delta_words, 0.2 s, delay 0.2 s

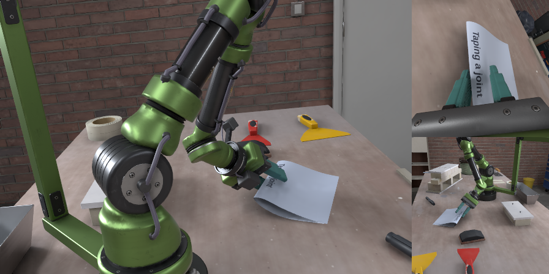R 110 392 797, 66 60 45, 74 -62 -26, 34. Camera 424, -3 33 94, 100 10 0

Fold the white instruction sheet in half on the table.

R left 21 up 28 away 6 tipaway 2 cw 8 tipleft 5 open 18
